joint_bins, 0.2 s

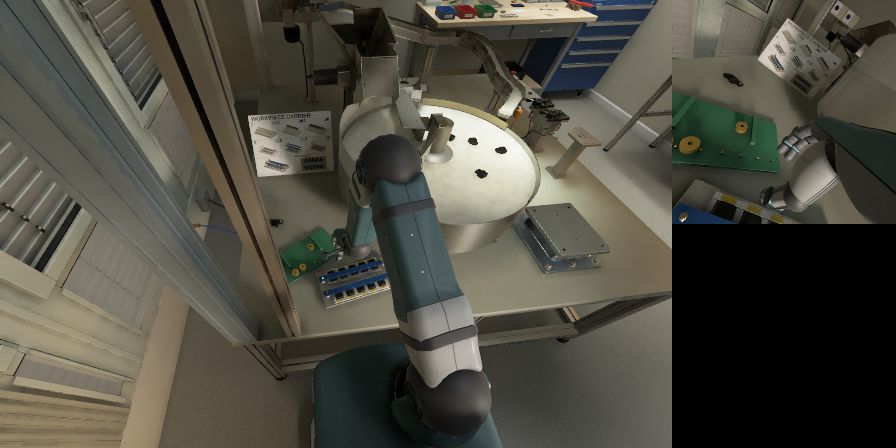R joints -11 52 121 -31 12, 543 117 91, 2 13 -99, 100 3 2, 52, tips 15 13 124, 24 80 126, 7 80 126. Torso joints 724. Base. Camera 15 167 919, 62 -5 -79, -8 -100 0

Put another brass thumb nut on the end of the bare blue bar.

111 132 119 134 115 138 128 128 128 128 128 128 128 128 128 128 128 128 128
